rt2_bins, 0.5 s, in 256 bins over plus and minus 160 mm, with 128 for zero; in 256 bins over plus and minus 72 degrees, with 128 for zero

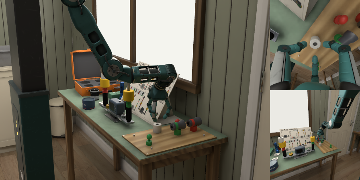R 469 -31 81, 0 0 -100, 17 -99 0, 53, tips 0 -35 152, 30 17 152, -30 17 152. Base. Camera -346 -1297 635, 46 85 -27, 88 -48 0

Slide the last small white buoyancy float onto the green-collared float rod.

0 128 127 99 128 128 127 164 128 128 128 128 128 128 128 128 128 128 128 128
